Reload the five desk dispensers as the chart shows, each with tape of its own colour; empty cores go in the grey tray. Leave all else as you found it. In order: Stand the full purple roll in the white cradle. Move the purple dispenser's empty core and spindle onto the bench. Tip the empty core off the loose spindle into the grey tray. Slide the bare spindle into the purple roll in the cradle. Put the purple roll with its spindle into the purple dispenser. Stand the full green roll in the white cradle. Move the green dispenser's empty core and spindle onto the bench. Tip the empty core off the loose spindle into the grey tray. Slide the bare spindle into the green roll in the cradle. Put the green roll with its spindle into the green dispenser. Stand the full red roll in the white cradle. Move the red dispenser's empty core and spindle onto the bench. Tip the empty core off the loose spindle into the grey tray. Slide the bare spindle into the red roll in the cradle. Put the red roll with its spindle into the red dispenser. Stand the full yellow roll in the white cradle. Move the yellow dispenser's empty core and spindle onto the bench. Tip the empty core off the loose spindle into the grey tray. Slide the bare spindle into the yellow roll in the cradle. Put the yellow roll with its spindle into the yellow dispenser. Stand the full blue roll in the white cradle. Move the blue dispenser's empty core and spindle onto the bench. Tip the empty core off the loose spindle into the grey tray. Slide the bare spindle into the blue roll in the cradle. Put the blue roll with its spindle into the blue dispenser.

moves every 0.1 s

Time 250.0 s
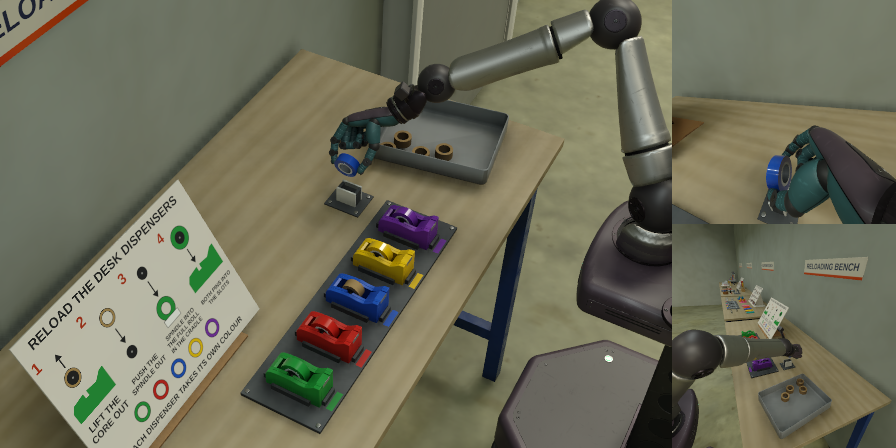C546 R503836619465573441413499550028t515517624i515575625m506545563r490542556l478542551e628767641

R505517492494501502500
R503516497
R502510499
hold
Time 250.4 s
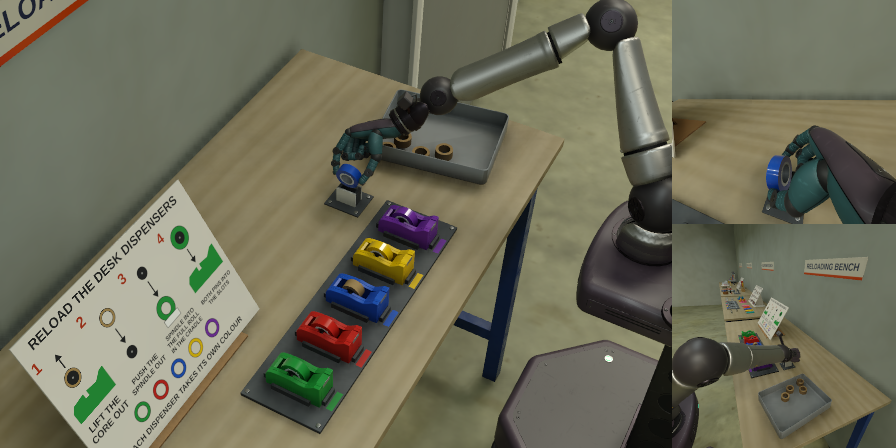C546 R504841618464571439414500550028t515517624i515575625m506545563r490542556l478542551e628770645

hold
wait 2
R501501500
R500504500
R500504499
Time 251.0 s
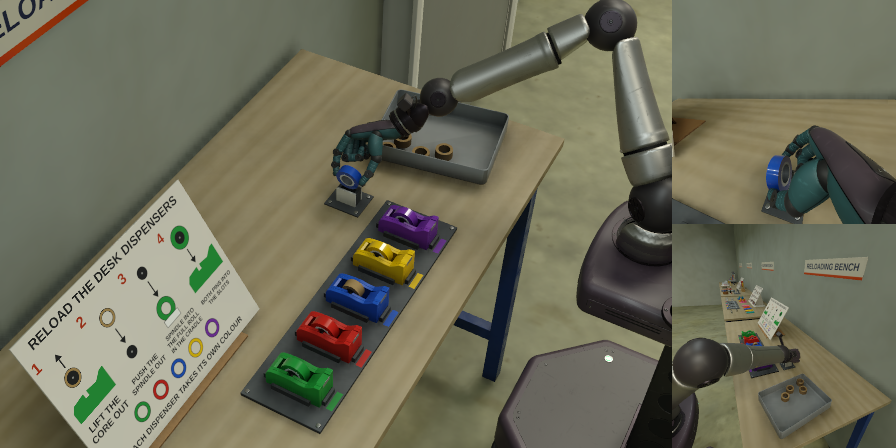C546 R504842618464571439414500550028t515517624i515575625m506545563r490542556l478542551e627771645

R500503498
R500502498498500501500
R501504499495500502500
R502506502491500505500
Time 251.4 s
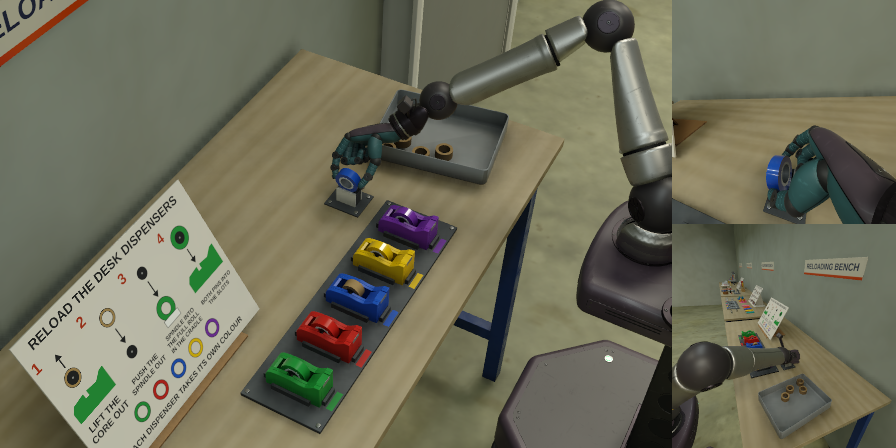C546 R504844617463568437414500550028t515517624i515575625m506545563r490542556l478542551e627773647

R504507504488500507500
R504505505489500507500
R503502503493500505500
hold
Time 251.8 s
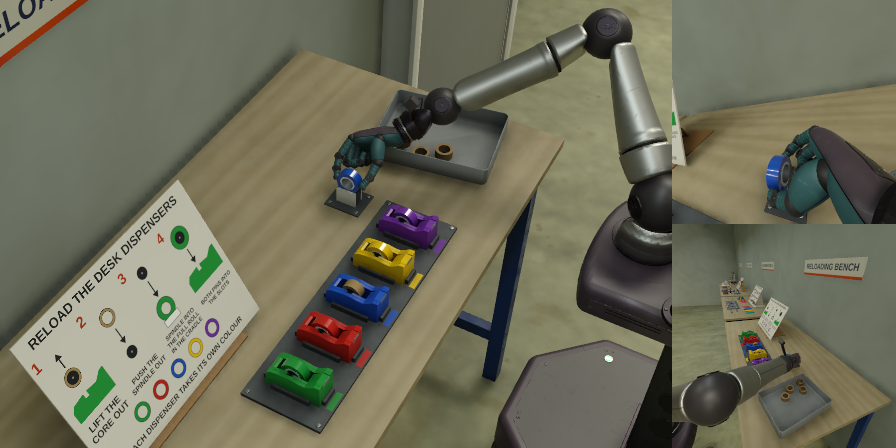C546 R504845618459558429414500550028t515517624i515575625m506545563r490542556l478542551e631784657

hold
R501500500
hold
Rt501509499i501492499
Rt500501500i500499500
Rt500498500i500502500
Rt500496500i500504500
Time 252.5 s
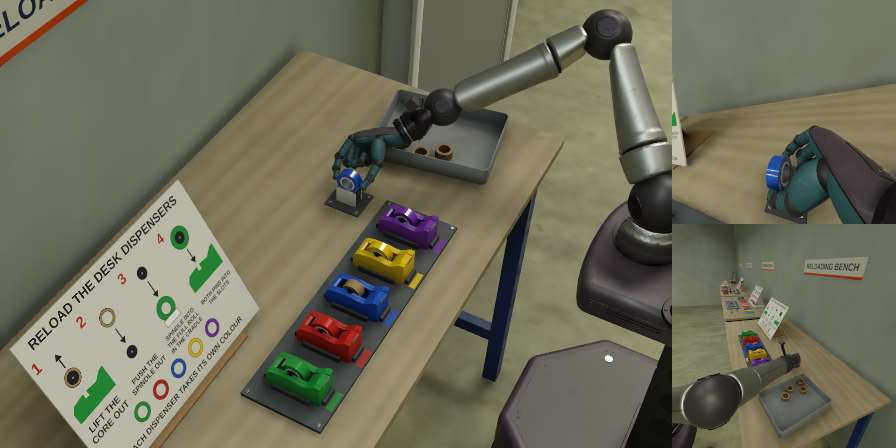C546 R504845618459557429414500550030t515515624i515577625m506545563r490542556l478542551e631785658

Rt500494500i500507500m500499502r500499502l500499501
Rm500499506r500499504l500498504
Rt500497500m500499508l501497504
Ri500501500m500499507r500499506l501499505
